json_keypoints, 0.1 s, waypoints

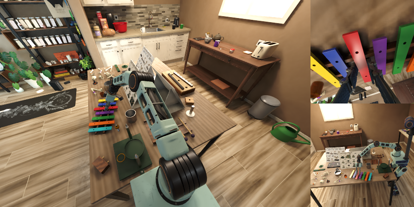R 719 231 833, 16 48 -86, -96 29 -1, 27. Base. Camera -6 101 1493, 64 -29 -71, -42 -91 0
{"arm": {"points": [700.3, 173.7, 936.5, 741.5, 224.2, 833.0, 696.4, 238.0, 832.5]}, "base": [0.0, 0.0, 0.000]}

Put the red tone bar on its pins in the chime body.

{"arm": {"points": [696.2, 168.3, 978.4, 724.2, 218.2, 872.5, 705.4, 225.7, 873.0]}, "base": [0.1, 0.4, 0.000]}
